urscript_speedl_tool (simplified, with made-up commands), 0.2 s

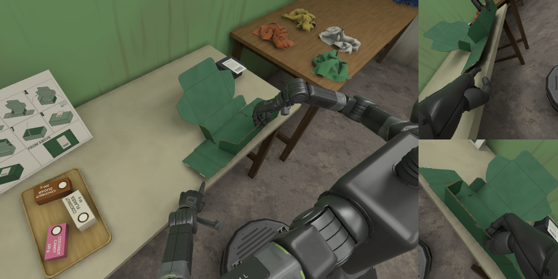R 295 771 682, 9 99 -12, -91 14 40, 0, tips 17 42 124, 21 56 126, 2 50 124, -13 46 121, -27 50 109. L 32 876 342, 2 100 7, -19 8 -98, 0, tips 38 -83 86, 27 -143 97, 5 -41 64, -10 -38 58, -21 -38 55. Base. Camera 1644, 8 79 61, 100 -10 0

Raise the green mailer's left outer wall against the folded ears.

right: speedl(in_tool([0.000, 0.000, 0.000, 0.00, 0.00, 0.00]), a=5)
right: rq_move(255)
right: set_thumb([0.000, 0.000, 0.000])
right: set_index([0.000, 0.000, 0.000])
right: set_middle([0.000, 0.000, 0.000])
right: set_ring([0.000, 0.000, 0.000])
right: set_little([0.000, 0.000, 0.000])
left: speedl(in_tool([0.005, -0.063, 0.008, 0.00, 0.00, 0.00]), a=5)
left: rq_move(255)
left: set_thumb([0.000, 0.000, 0.000])
left: set_index([0.000, 0.000, 0.000])
left: set_middle([0.000, 0.000, 0.000])
left: set_ring([0.000, 0.000, 0.000])
left: set_little([0.000, 0.000, 0.000])
set_base([0.000, 0.000, 0.00])
